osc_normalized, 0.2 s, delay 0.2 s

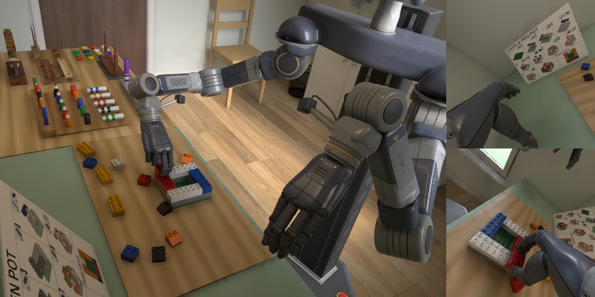R 480 -297 75, 1 1 -100, 22 97 1, 25, tips 16 26 124, 24 67 125, 7 67 125, -10 43 56, -22 41 51. L 547 187 288, 0 0 -100, -100 0 0, 96, tips 15 12 123, 21 -106 124, 4 -106 125, -13 -107 122, -28 -104 102. Base. Camera 962 393 718, -61 -57 -55, -74 67 12

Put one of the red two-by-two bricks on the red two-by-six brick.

[0.000, 0.002, -0.009, 0.000, 0.000, 0.000, 0.78, 0.000, 0.000, 0.000, 0.000, 0.000, 0.000, 0.000, 0.000, 0.000, 0.000, 0.000, 0.000, 0.000, 0.000, 0.000, 0.000, 0.000, 0.000, 0.000, 0.000, 0.000, -1.00, 0.000, 0.000, 0.000, 0.000, 0.000, 0.000, 0.000, 0.000, 0.000, 0.000, 0.000, 0.000, 0.000, 0.000, 0.000, 0.000, 0.000, 0.000]
